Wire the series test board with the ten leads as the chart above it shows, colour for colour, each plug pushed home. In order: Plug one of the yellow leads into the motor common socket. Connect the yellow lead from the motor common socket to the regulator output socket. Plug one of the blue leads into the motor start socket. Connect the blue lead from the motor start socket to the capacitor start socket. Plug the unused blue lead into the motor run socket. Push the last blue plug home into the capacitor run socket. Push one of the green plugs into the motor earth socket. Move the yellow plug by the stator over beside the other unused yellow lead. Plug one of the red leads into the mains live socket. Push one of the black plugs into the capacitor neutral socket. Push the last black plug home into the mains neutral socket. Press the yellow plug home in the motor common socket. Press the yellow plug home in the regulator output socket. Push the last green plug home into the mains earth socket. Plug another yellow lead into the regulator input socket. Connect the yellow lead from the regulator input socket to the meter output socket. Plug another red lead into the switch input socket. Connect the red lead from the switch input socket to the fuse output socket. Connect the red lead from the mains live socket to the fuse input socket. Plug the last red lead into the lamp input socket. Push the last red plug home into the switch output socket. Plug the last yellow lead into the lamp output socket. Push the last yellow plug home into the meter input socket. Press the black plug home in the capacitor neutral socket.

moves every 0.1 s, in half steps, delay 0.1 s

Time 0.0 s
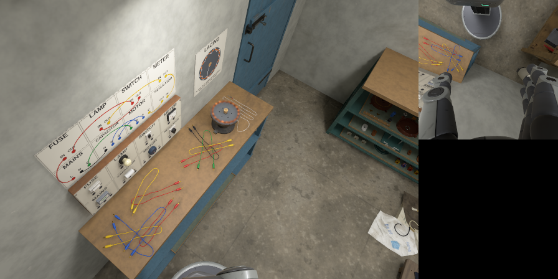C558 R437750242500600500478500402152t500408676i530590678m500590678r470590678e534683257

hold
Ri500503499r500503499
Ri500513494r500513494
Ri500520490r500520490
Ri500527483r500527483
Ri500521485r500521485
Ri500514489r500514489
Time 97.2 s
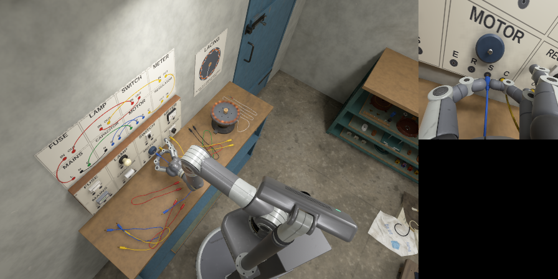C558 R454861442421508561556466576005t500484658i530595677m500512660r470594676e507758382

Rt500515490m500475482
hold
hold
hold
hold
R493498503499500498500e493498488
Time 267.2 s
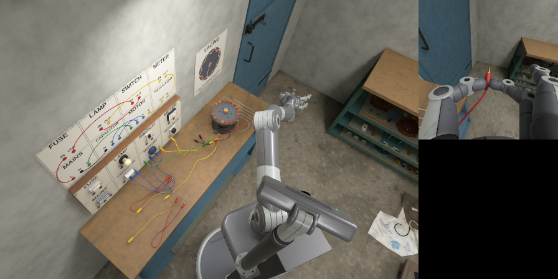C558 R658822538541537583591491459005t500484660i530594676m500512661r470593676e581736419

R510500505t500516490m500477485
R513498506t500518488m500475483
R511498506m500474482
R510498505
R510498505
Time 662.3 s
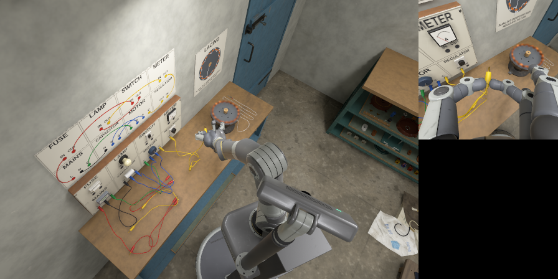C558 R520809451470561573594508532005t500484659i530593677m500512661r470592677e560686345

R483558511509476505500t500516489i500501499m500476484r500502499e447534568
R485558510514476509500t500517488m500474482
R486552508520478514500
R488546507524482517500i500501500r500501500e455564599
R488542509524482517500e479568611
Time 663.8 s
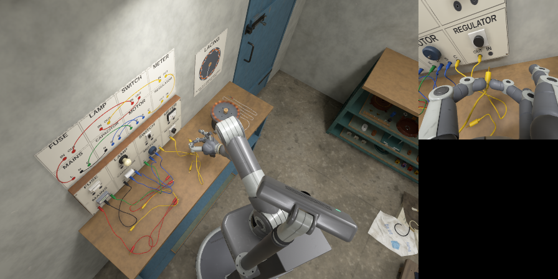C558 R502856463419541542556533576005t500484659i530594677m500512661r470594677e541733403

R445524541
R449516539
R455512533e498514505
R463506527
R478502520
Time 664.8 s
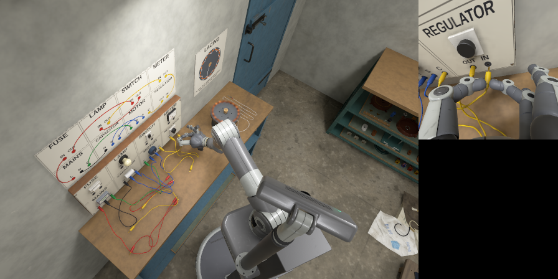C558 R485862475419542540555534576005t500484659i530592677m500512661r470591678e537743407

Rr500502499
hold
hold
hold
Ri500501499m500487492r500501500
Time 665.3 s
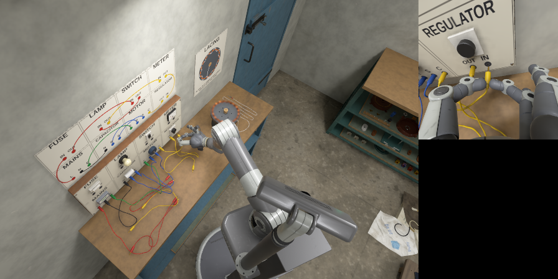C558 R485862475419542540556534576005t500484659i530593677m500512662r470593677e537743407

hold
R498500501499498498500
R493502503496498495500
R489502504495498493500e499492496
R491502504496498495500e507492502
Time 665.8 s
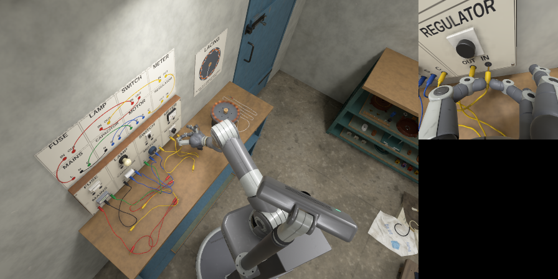C558 R483863476419545539555534576005t500484659i530594676m500512662r470594677e537743406

R493500505t500510493m500486491e510496505
R493500505499500498500t500509494m500487492e508498503
R493500505e503498501
R495498504504502505500e502508506
R498498501510506515500
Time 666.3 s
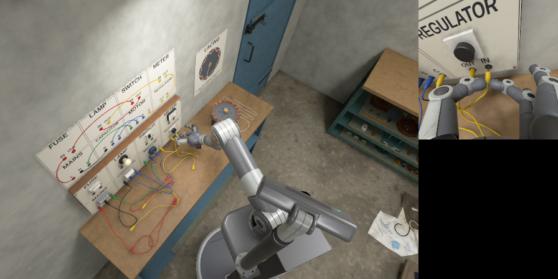C558 R481863477420546538556534576005t500484659i530594676m500512662r470594677e538742407

R502498499514508520500t500510493m500486491
R503496501517510521500t500511493m500483490
R501498502518510523500t500513492m500481488
R501498502518510523500t500514491m500478486
R501498502516510524500t500516490m500476484
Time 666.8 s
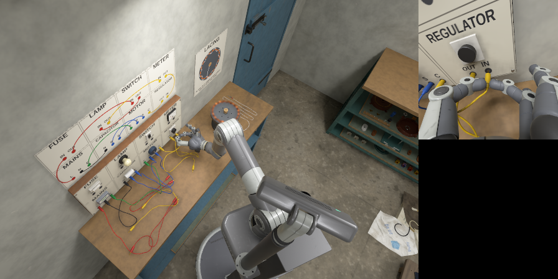C558 R482862477417525550556534576005t500484659i530594676m500512661r470594677e543749413

R499498503516510524500t500517489m500474482e521556526
R499498503514508518500t500517488
hold
hold
R498500501501500502500
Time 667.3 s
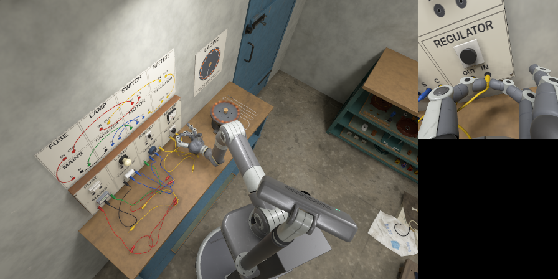C558 R482861478418507557556534576005t500484659i530594676m500512661r470594677e548759418

hold
R495500504499500498500
R490498508497498497500
R485498510496496495500
R483500511495496493500
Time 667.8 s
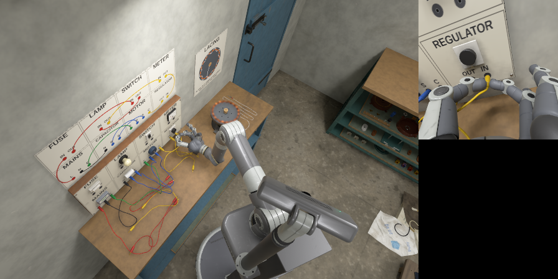C558 R481861479418509556555534576005t500484659i530594676m500512661r470594677e547759418

R484498513495498493500
R478498515496498495500
R478498515497498497500
hold
R487498510499500498500
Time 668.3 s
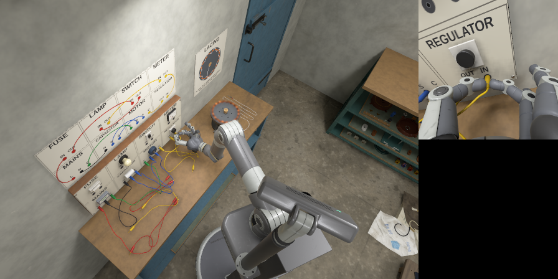C558 R479861480417514554555535576005t500484658i530594676m500512661r470594677e545756416

hold
hold
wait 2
R491500506t500509495m500486492
R493500505t500501500m500499500
R496500501t500498500m500501500
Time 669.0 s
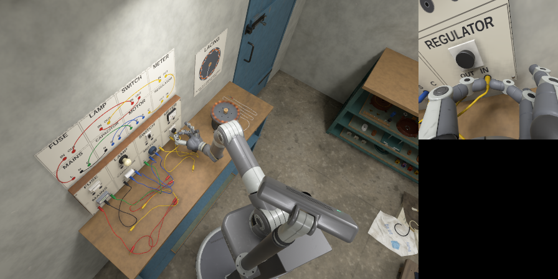C558 R479861480417515554556534576005t500484658i530594676m500512661r470594677e544756416

R500500500t500497500m500503500
R503500497t500495500m500504500
R506498493t500492501i500509496m500508500r500509496
R513496490t500495500i500519490r500517491
R522492485t500498499i500520488m500504499r500523486
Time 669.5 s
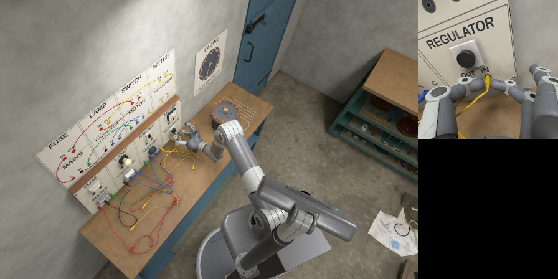C558 R479861479417515554556534576014t500479658i530596675m500517661r470596676e545755416

R534488476i500516489m500501499r500519487e513482501
R541486467500498500500i500513490r500512491e515478500
R544486465502494499500i500509493r500507494e520478503
R543488468503490497500r500504496
R536490471503482492500t500500501
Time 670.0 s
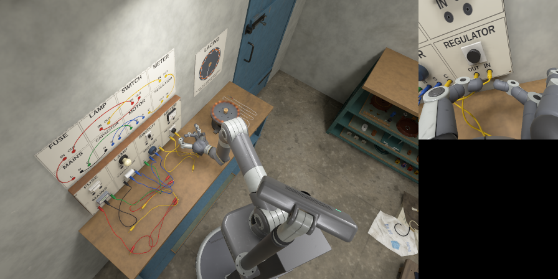C558 R489857472417515553555533577020t500477657i530622659m500520660r470622660e549750416

R525490475504472488500i500501499r500503497
R520492479505468485500i500501499r500505496
R519492482504468483500
R517492483504466483500r500503497e486484486
R514492482506466483500e484488487
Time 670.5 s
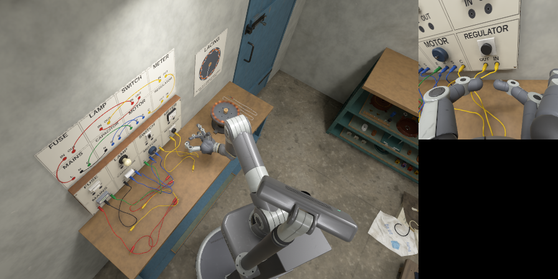C558 R496855465409524533538525589020t500477658i530624657m500520660r470624658e551744415

R514490482506466483500e487486488
R516490481504466483500e487488490
R517490483504466483500e487492490
R512490482505466485500e485492489
R512492482507466484500
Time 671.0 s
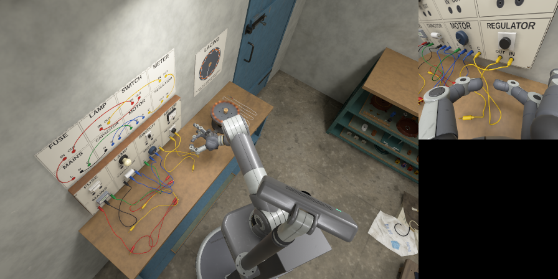C558 R501853459407538504511516598020t500477658i530624657m500520660r470625657e547740412

R514494480509466484500
R515496477509468486500
R515498477512468487500
R513500478513468489500
R512500476513468489500
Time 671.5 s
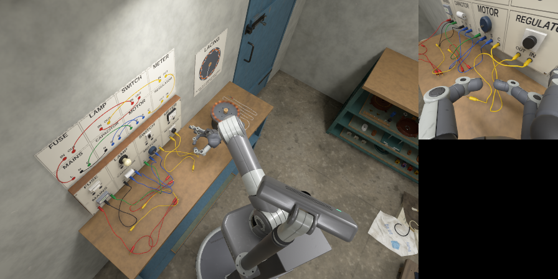C558 R505852453416551480481507598020t500477658i530624657m500520660r470625657e543739409

R510502477513466489500
R510502477513466490500e473508485
R505504481510466494500e474514489
R500506483509466496500
R497508488510466498500
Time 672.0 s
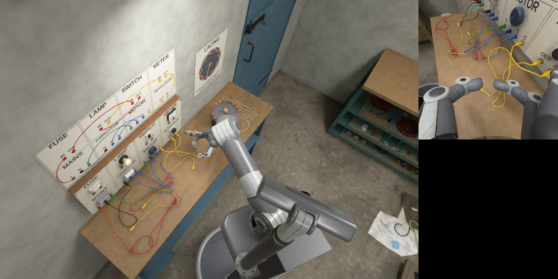C558 R508853446430561463452498588020t500477658i530624657m500520660r470625657e537740405

R496510489509464501500
R494510490509464501500
R495510487509464501500
R495508487509466501500
R496510489509466501500
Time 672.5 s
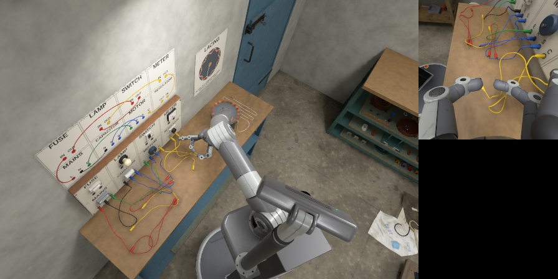C558 R507855442446565447425491565020t500477658i530624657m500520660r470625657e533746405

R494518491509470501500
R496528495507478502500
R498542501504486500500e487540505
R498552507e492550512
R500556511500498500500
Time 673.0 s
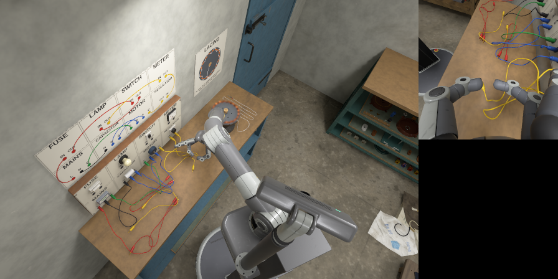C558 R507862440459569440411486544020t500477658i530624657m500520660r470625657e529753405

R503554512
R507550512
R506542510
R503530507r500499501
R501518504
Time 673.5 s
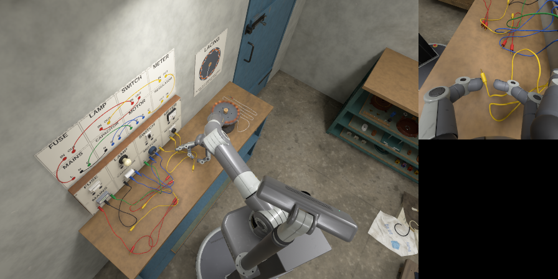C558 R508876444460569439411486543020t500477658i530624657m500520660r470626656e531766410

R503510501
Rr500498502
hold
hold
Rr500498502
R499502496r500498502
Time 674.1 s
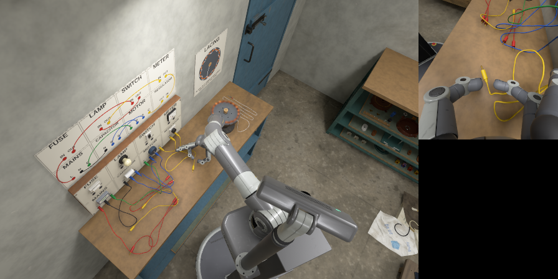C558 R508879444460569440411486543020t500477658i530624657m500520660r470625657e531768410

R497508493
R495518487
R492526480499500498500
R491530478r500498501
R493530481
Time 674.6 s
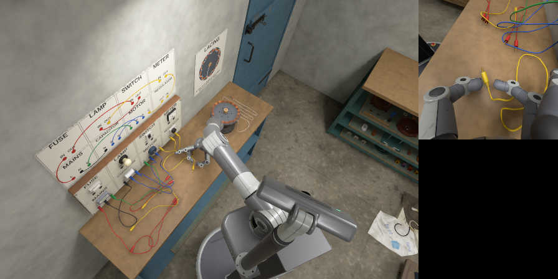C558 R506883441460569440411486544020t500477658i530624657m500520660r470624658e530769409

R495526487r500500499
R497518493r500502498
R499514496
R500510500
Rr500501500
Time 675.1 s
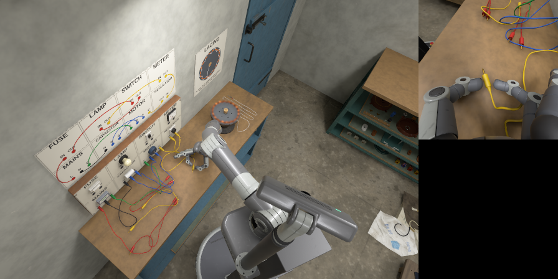C558 R505889438460569439411487544020t500477658i530624657m500520660r470624657e528773408

hold
R500502500
hold
hold
Rt500505500m500495500
hold
